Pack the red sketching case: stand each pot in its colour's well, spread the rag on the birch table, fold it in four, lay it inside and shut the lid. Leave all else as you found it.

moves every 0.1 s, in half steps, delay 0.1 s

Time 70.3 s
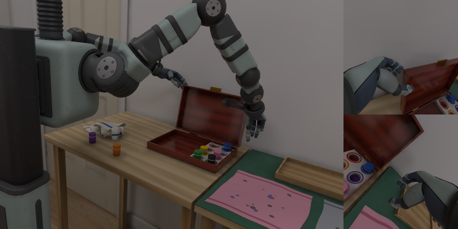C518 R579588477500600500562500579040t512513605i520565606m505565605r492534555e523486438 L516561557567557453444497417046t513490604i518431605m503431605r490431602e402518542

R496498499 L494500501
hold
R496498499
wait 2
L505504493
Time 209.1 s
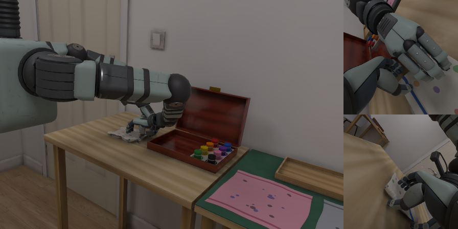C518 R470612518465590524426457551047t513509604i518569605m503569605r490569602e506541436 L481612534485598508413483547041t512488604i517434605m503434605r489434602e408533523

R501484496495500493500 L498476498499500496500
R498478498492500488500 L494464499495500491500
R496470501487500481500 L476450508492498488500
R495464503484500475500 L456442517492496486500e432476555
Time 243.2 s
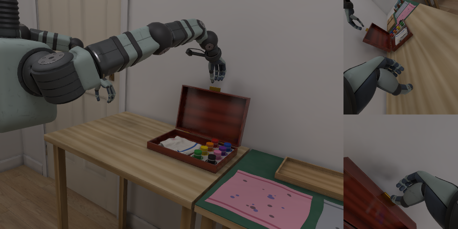C518 R552549536509599513556484581024t513521604i517558605m503557605r490558602e491508454 L428586559500600500403500525040t512487604i517434605m503434605r489434602e343519544

R495514493t500501500i500498500m500498500r500498500
R493528491t500502500m500499500r500497500
R495528491t500506499i500496499m500498500r500498500
R497522493t500502500i500499500
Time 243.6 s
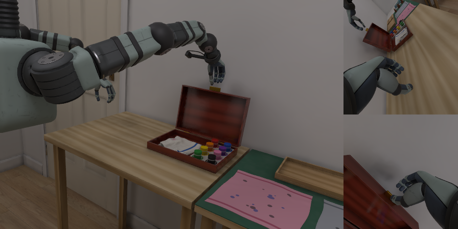C518 R551552535509599513556484581022t513522604i517556605m503556605r490557602e493508451 L428586559500600500403500525040t512487604i517434605m503434605r489434602e343519544

R497516495t500503500i500498500
R497510493t500499500i500501500
R489502482505500497500t500499500
R479498468509500493500
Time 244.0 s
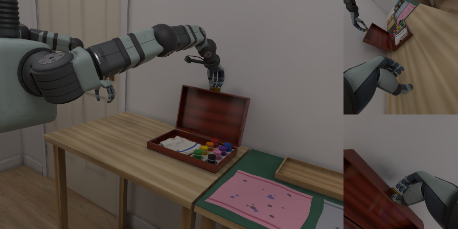C518 R551557534510599514556483581017t513525604i517554605m503555605r490556602e497508446 L428586559500600500403500525040t512487604i517434605m503434605r489434602e343519544

R470494450514500490500
R462494439519500487500
R453500431521498485500e540510387
R448508426521498485500
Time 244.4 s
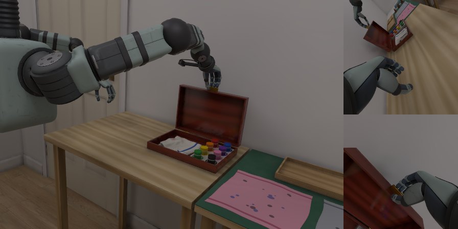C518 R544556524518595525554469578019t513524604i517556605m503556605r490556602e506506422 L428586559500600500403500525040t512487604i517434605m503434605r489434602e343519544

R446518424523498484500
R446526426523498484500
R447532430525498484500
R450538436525498482500
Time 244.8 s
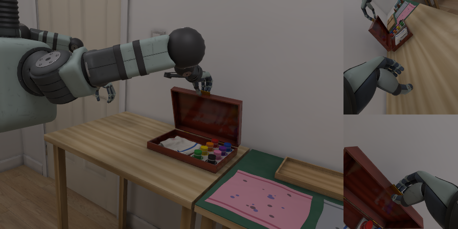C518 R535559510528587540550451572019t513524604i517556605m503556605r490556602e509512403 L428586559500600500403500525040t512487604i517434605m503434605r489434602e343518544

R455542445523498484500e500574429
R461540455523498486500e498576451
R468538460523498486500e497572471
R474536463523500486500e501564494
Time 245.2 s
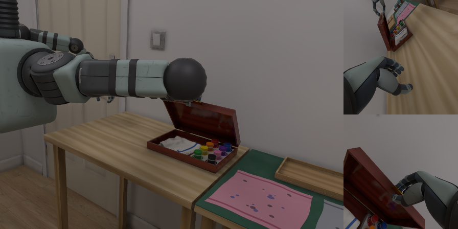C518 R525568497538573556541432560019t513524604i517556605m503555605r490556602e509531386 L428586559500600500403500525040t512487604i517434605m503434605r489434602e343518544

R475538467523500486500e500558514
R479534472519500487500e502550521
R484528477516500489500e502542523
R490516486511500494500e501526516
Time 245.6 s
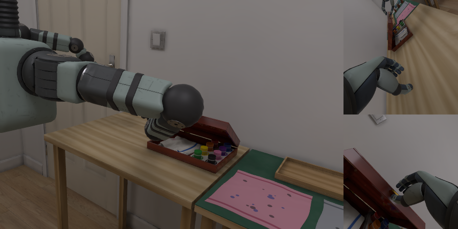C518 R520575490545561565534420550019t513524604i517556605m503555605r490556602e509542388 L428586559500600500403500525040t512487604i517434605m503434605r489434602e343519544

R495506495505500497500
hold
hold
hold
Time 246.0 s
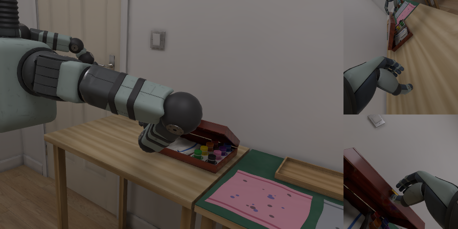C518 R520577488547557567532418547019t513523604i517556605m503555605r490556602e509543389 L428586559500600500403500525040t512487604i517434605m503434605r489434602e343519544

hold
R498496502
R497496504t500500501
R497496504
hold
Rt500502500
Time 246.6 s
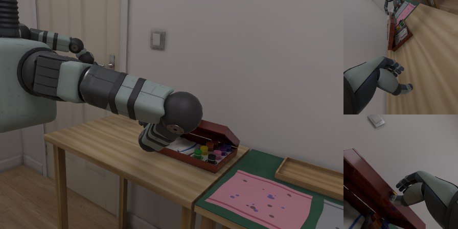C518 R520577489547557567532418547021t512522605i517556605m503555605r490556602e510543390 L428586559500600500403500525040t512487604i517434605m503434605r489434602e343519544

Rt500503499
Rm500501500
R497504495502500500500t500498499i500504500m500504500r500504500
R495512491504500499500t500493499i500507500m500507500r500507500
R492520488502500498500t500492500i500507500m500507500r500508500
R492526488498500502500r500505500
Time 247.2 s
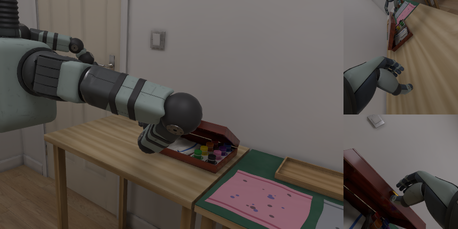C518 R519578488547556568532417546029t512519604i517560605m503560605r490561602e510545391 L428586559500600500403500525040t512487604i517434605m503434605r489434602e343519544

R490530488
R490536488496500501500t500499500
R490542488495500503500
R492542488495500503500e495522503
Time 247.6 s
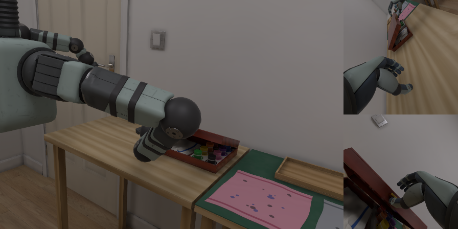C518 R518585486546558567533419548036t512514605i517563605m503563605r490564602e509547392 L428586559500600500403500525040t512487604i517434605m503434605r489434602e343519544

R492544488495500503500e492528499
R493544491t501501500e492530501
R495538493500500502500e491530503
R495532495e492526501
